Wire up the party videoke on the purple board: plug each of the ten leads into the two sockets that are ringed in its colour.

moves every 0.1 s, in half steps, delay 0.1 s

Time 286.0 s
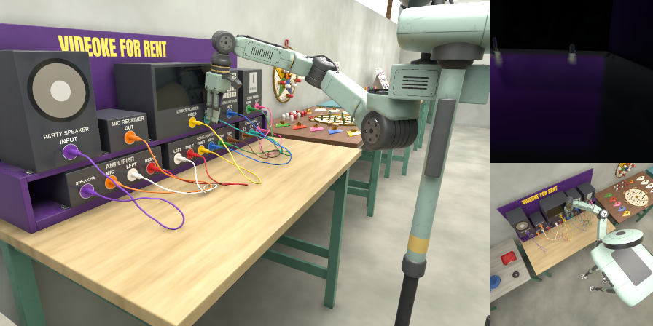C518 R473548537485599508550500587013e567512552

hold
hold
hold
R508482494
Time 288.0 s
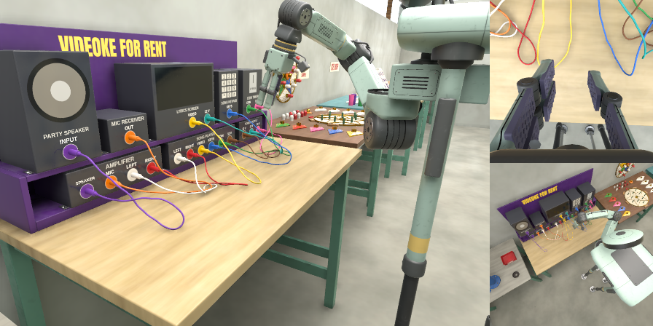C518 R517530501474596514548500587038e595499552

R500502500500498500540
R500502500500498500540
R500500500500500500540
R499500498500500500540
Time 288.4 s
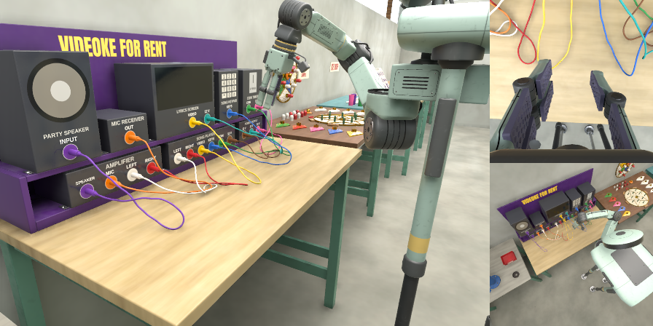C518 R517530501474596514548500588047e595500552

R500500500500500500540
R500500500500500500540
R500500500500500500540
R500500500500500500540
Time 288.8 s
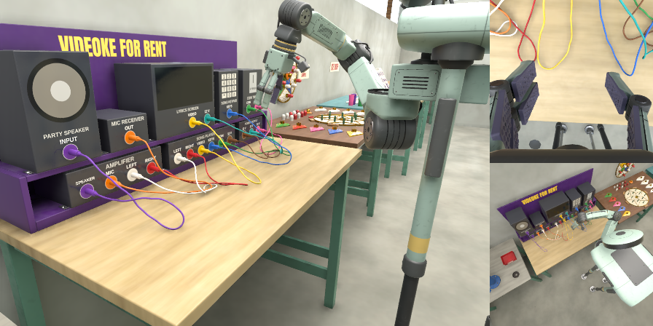C518 R517530501474596514548500588082e595500552

R500500500500500500534
hold
hold
hold
